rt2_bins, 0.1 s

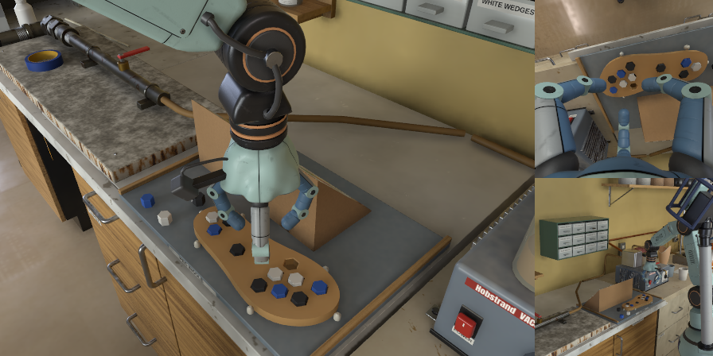R 344 -212 144, 0 0 -100, 83 56 0, 55, tips 0 -35 136, 31 18 136, -31 18 136. Base. Camera 17 -454 554, 64 46 -62, 57 -82 -2

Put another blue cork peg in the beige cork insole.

1 128 128 128 128 128 128 157 128 128 128 128 128 128 128 128 128 128 128 128
